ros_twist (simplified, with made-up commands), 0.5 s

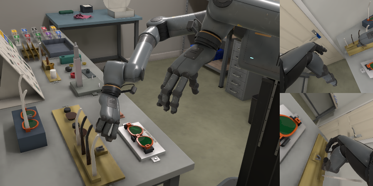R 672 -253 74, 39 -14 -91, 42 91 4, 11, tips 17 27 107, 26 65 109, 6 44 75, -13 40 67. L 582 -19 292, 0 0 -100, -100 0 0, 96, tips 17 13 122, 29 -106 123, 6 -107 125, -18 -107 121. Camera 1063 382 618, -58 -67 -46, -76 64 2

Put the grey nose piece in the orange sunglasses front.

right_twist: {linear: {x: 0.029, y: -0.007, z: -0.030}, angular: {x: -0.01, y: -0.01, z: 0.01}}
right_gripper: {position: 0.010}
right_thumb: {thumb_x: 0.000, thumb_y: 0.000, thumb_z: 0.000}
right_index: {index_x: 0.000, index_y: 0.000, index_z: 0.000}
right_middle: {middle_x: 0.000, middle_y: 0.000, middle_z: 0.000}
right_ring: {ring_x: 0.000, ring_y: 0.000, ring_z: 0.000}
left_twist: {linear: {x: 0.000, y: 0.000, z: 0.000}, angular: {x: 0.00, y: 0.00, z: 0.00}}
left_gripper: {position: 0.096}
left_thumb: {thumb_x: 0.000, thumb_y: 0.000, thumb_z: 0.000}
left_index: {index_x: 0.000, index_y: 0.000, index_z: 0.000}
left_middle: {middle_x: 0.000, middle_y: 0.000, middle_z: 0.000}
left_ring: {ring_x: 0.000, ring_y: 0.000, ring_z: 0.000}
